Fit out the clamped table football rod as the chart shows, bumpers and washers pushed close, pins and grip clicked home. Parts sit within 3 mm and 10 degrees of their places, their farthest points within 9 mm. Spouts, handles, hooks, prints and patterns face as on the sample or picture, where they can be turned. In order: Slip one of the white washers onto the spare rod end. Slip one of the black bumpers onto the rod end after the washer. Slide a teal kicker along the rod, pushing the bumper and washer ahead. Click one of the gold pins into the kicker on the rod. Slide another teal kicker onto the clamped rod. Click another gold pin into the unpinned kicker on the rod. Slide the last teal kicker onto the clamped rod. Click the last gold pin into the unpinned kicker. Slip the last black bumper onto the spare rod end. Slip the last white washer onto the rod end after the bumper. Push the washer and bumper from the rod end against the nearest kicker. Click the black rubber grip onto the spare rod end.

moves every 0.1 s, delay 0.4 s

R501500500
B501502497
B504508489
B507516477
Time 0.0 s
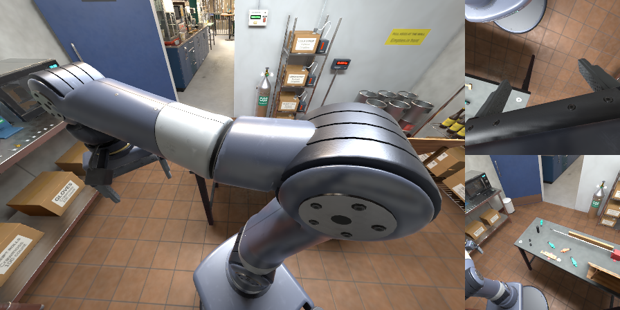C545 R448584304500600500417500444110e526528271 E466545

R498500501 B511524466
B515530456
B519536447
B522541438
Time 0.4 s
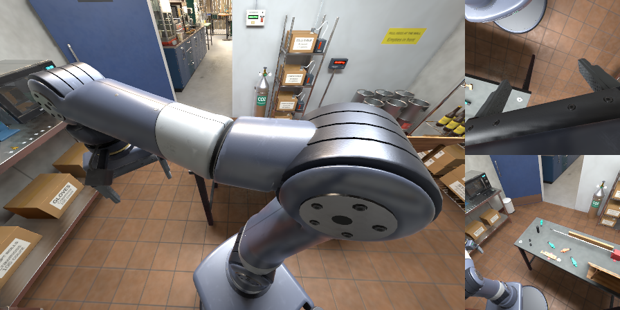C545 R448583304500600500417500444110e526528271 E466545

B524546432
B526548428
B527550424
B529552420
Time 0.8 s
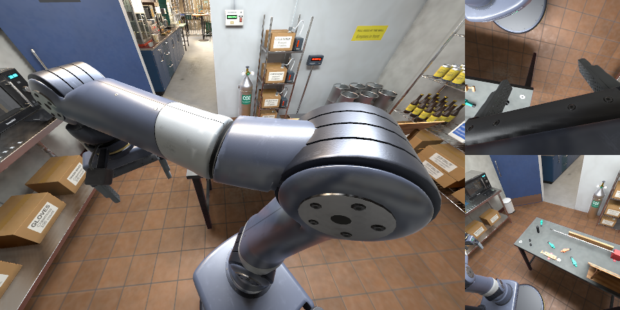C545 R448583304500600500417500444110e526528271 E466545

B528552422
B528552423
B526549427
B524545433
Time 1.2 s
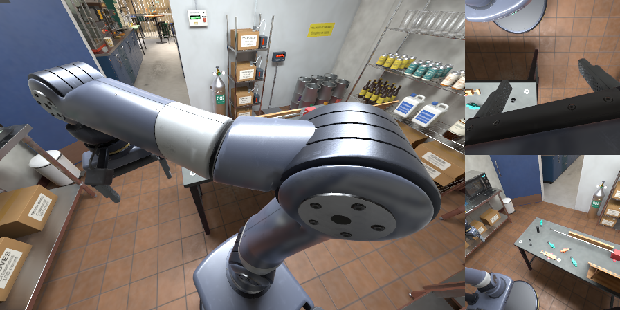C545 R448583304500600500417500444110e526528272 E466545

B521540439
B519535446
B516530454
B512524465
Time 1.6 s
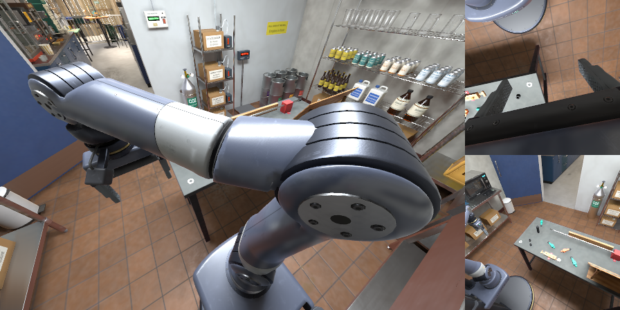C545 R448584304501600500417500444110e527528272 E466545

B507517477
B503508488
B501505494
B500509491
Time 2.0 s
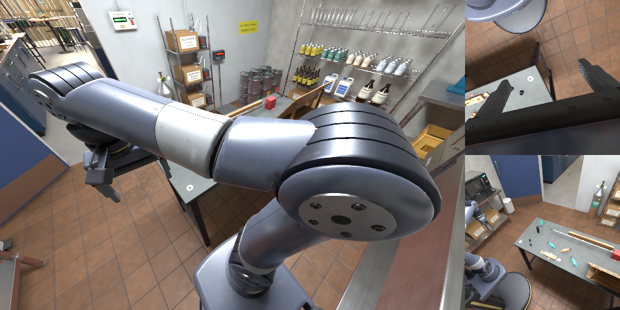C545 R448584304501600500417500444110e527528271 E466545

B500520482
B500531472
B501540463
B502548455
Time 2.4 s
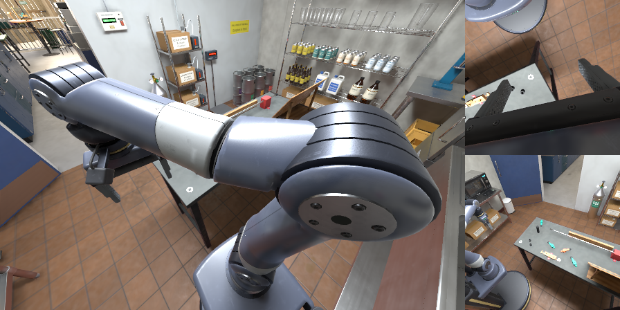C545 R448583304500600500417500444110e526528271 E466545

B502554449
B502560443
B503565438
B503567437
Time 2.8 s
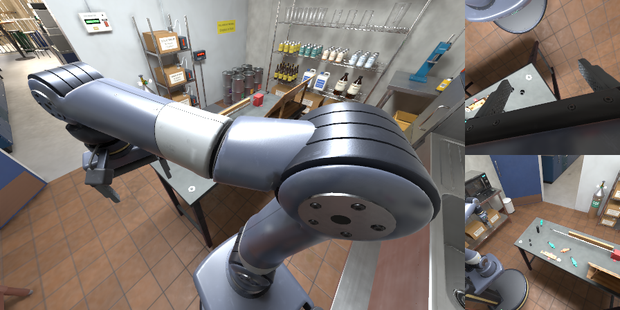C545 R448583304500600500417500444110e526528271 E466545

B503569436
R500500500 B503567437
B504566437
B503563441
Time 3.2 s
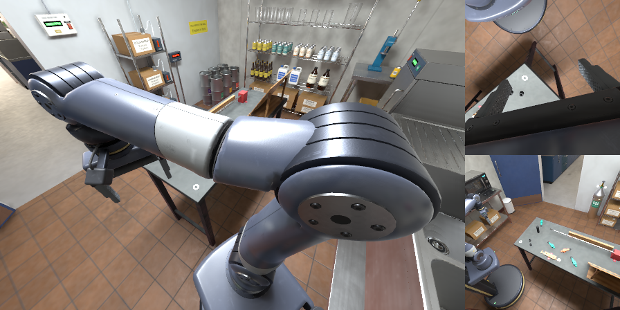C545 R448583304500600500417500444110e526528271 E466545

B502559445
B502552450
B502543459
B501536466
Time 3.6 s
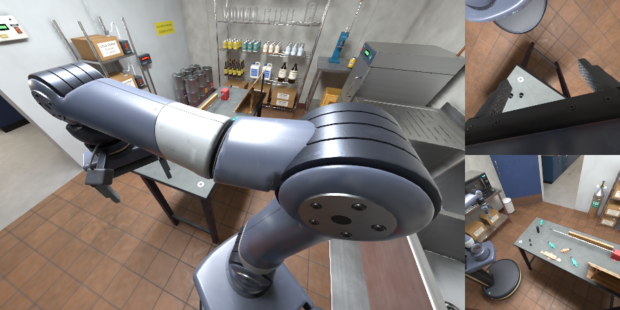C545 R448584304500600500417500444110e526528271 E466545

B500527475
B500516484
B500507493
B501505496
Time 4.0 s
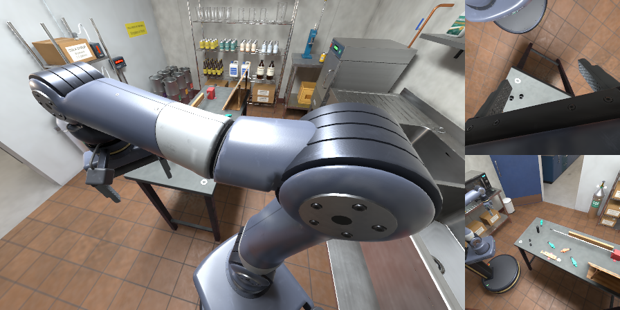C545 R448584304500600500417500444110e527528271 E466545

B502510493
B504519486
B506527480
B508534475
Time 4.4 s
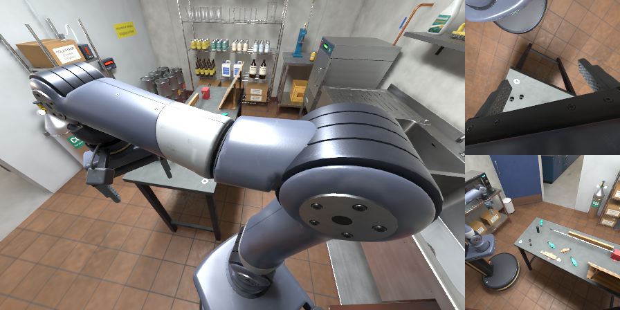C545 R448583304500600500417500444110e526528271 E466545

B510540469
B512546464
B513551460
B515557456
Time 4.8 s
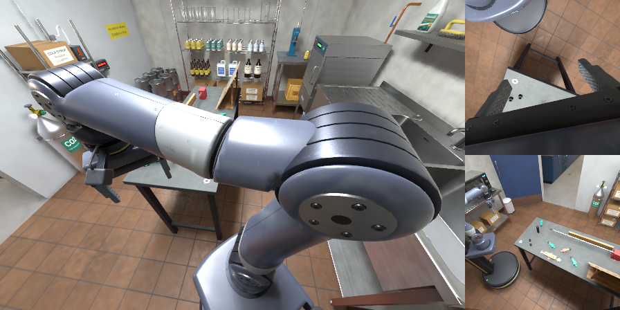C545 R448583304500600500417500444110e526528271 E466545

B516560453
B517564450
B518567449
B519570447
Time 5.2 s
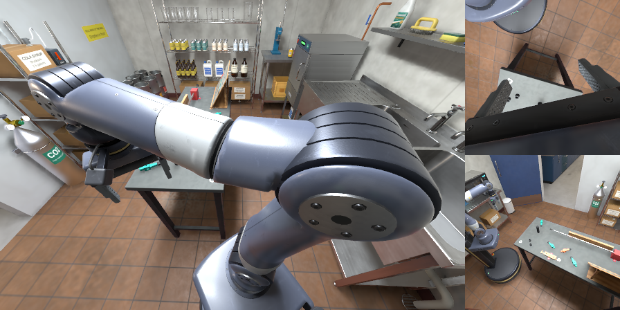C545 R448583304500600500417500444110e526528271 E466545

B519569446
B519569446
B518567448
B517565450
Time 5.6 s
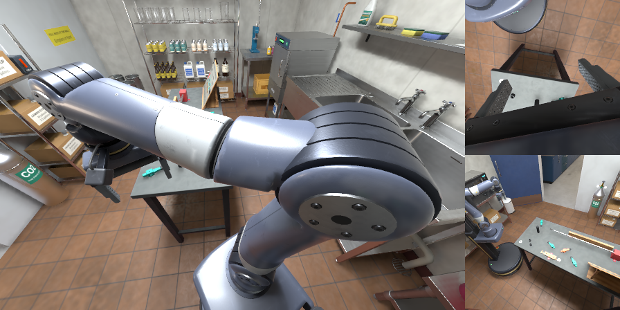C545 R448583304500600500417500444110e526528272 E466545

B516563451
B516559454
B515556456
B513551461
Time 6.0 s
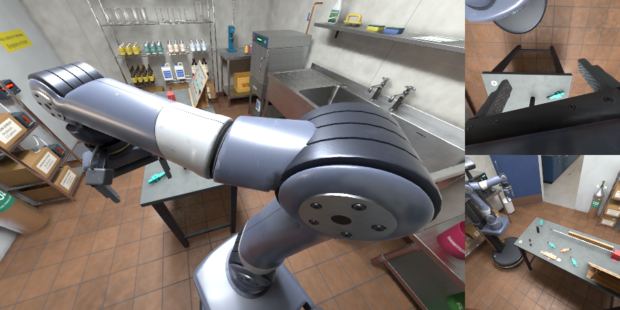C545 R448584304500600500417500444110e527528272 E466545

B511546465
B510539470
B508531475
B506525480
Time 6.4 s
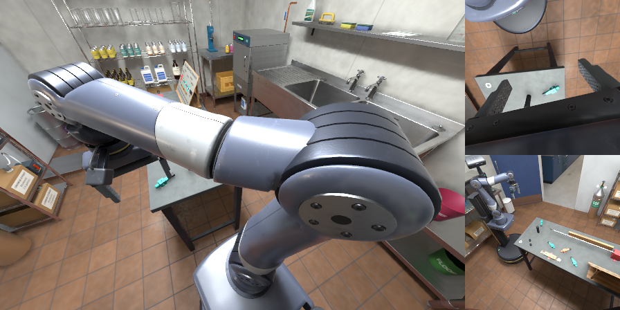C545 R448584304500600500417500444110e527528271 E466545

B504517487
B502510493
hold
hold
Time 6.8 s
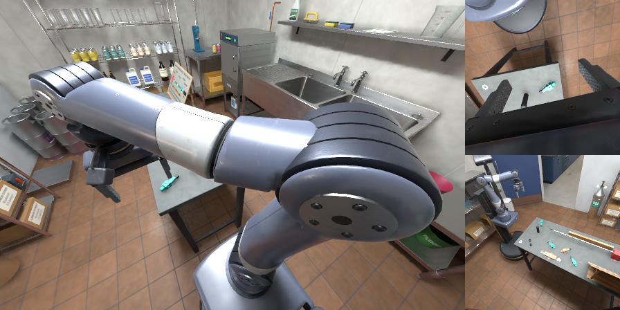C545 R448584304501600500417500444110e527528271 E466545

hold
hold
E501500
E516501
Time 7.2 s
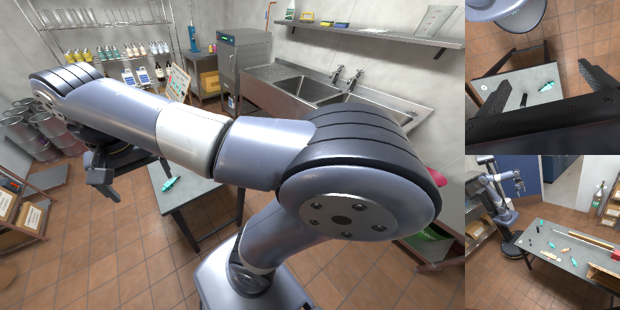C545 R448583304500600500417500444110e527528271 E466545

E544503
E579505
E607507
E621508
E616508
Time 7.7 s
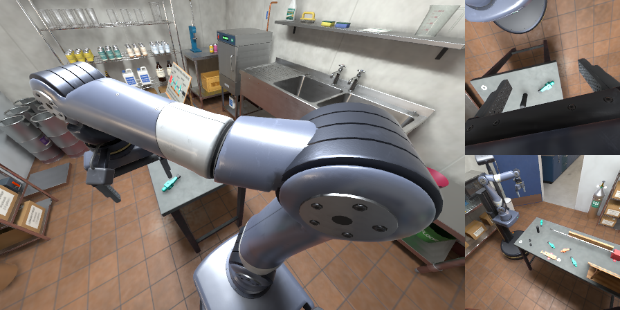C546 R450583305500600500415500447110e528528271 E468545

E594506
E559504
hold
hold
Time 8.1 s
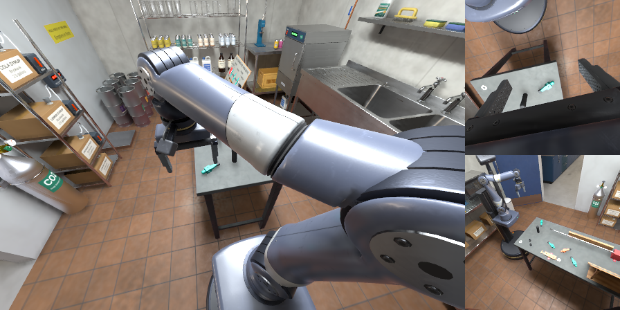C547 R488583321500600500401500488110e543527256 E493547

hold
hold
hold
hold
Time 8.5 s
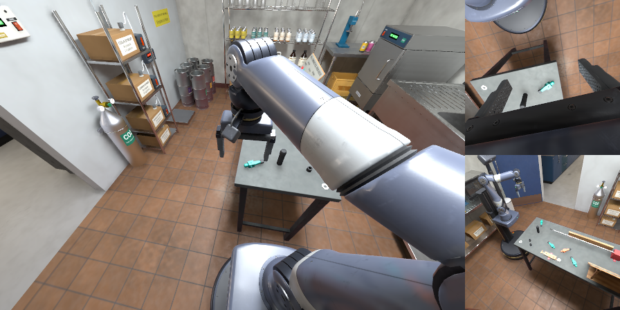C548 R512582322500600500401500514110e549527245 E508548

hold
B500505496
B500514489
B499525482
B499535475
B499543468
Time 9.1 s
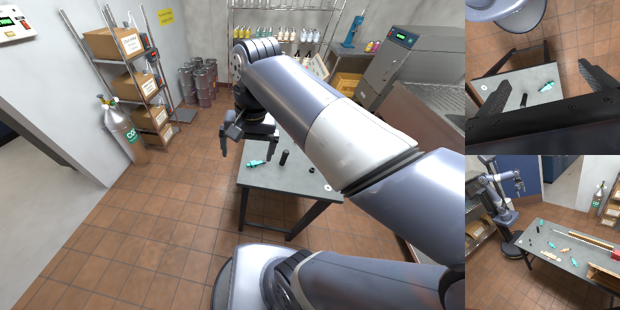C548 R512582322500600500401500515110e548527245 E508548

B500551462
B500556459
B500563454
B500565452
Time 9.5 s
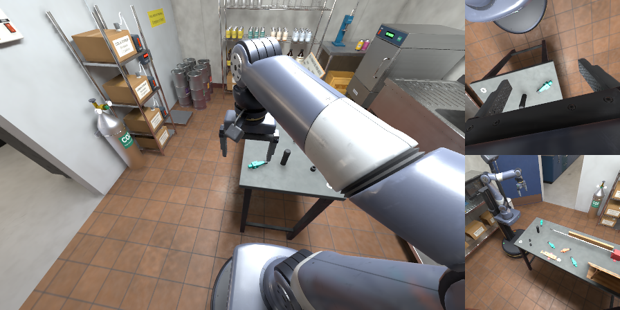C548 R512582322500600500401500515110e549527245 E508548

B500568449
B500568449
B500568450
B500566452
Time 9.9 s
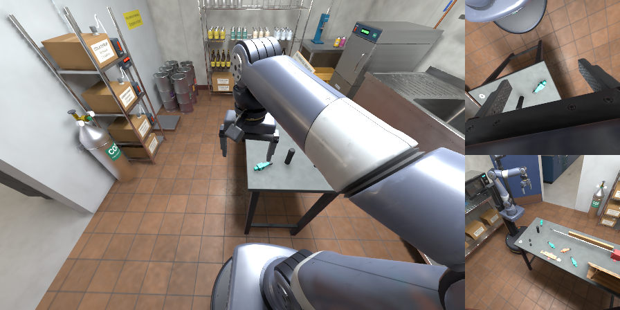C548 R513582322500600500401500515110e549527245 E508548

B500561455
B500554460
B500548464
B500541470
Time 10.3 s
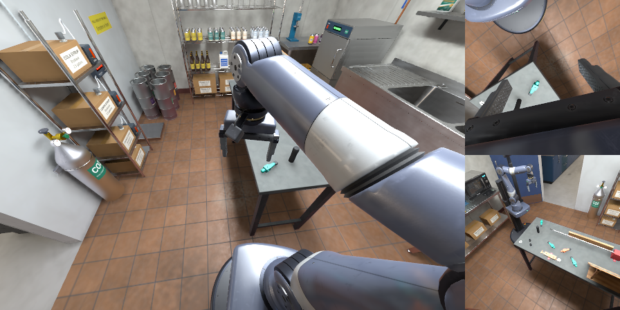C548 R513582322500600500401500515110e549527245 E508548

B499532476
B499521484
B500511491
B501505496
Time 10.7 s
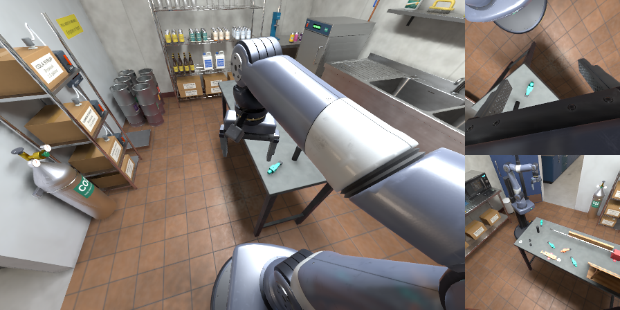C548 R513582322500600500401500515110e549527245 E508548

B502507495
B504514490
B507523484
B510531478
